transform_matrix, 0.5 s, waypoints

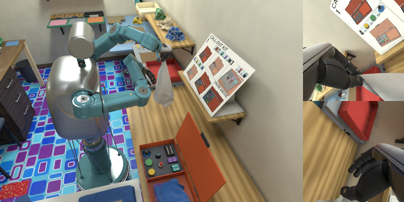R 474 82 238, 39 -53 -75, 62 76 -21, 33, tips 15 23 124, 21 71 126, 4 71 125. L 534 5 455, 5 39 -92, -91 -37 -20, 0, tips 15 -40 125, 22 -50 126, 6 -46 124. Base. Camera 234 -949 1012, 17 73 -66, 97 -23 0
right matrix: -0.679 0.620 0.393 0.474 0.382 0.756 -0.532 0.082 -0.627 -0.211 -0.750 0.238; gripper: 0.033; thumb: 0.015 0.023 0.124; index: 0.021 0.071 0.126; middle: 0.004 0.071 0.125
left matrix: 0.417 -0.907 0.051 0.534 -0.845 -0.367 0.388 0.005 -0.333 -0.205 -0.920 0.455; gripper: 0.000; thumb: 0.015 -0.040 0.125; index: 0.022 -0.050 0.126; middle: 0.006 -0.046 0.124
base: 0.000 0.000 0.000

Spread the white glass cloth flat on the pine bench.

right matrix: -0.663 0.689 0.293 0.492 0.451 0.680 -0.578 0.062 -0.597 -0.251 -0.762 0.240; gripper: 0.028; thumb: 0.015 0.027 0.123; index: 0.021 0.067 0.125; middle: 0.004 0.070 0.125
left matrix: 0.416 -0.908 0.045 0.534 -0.845 -0.367 0.389 0.005 -0.337 -0.200 -0.920 0.455; thumb: 0.019 -0.073 0.110; index: 0.019 -0.029 0.116; middle: 0.005 -0.038 0.120
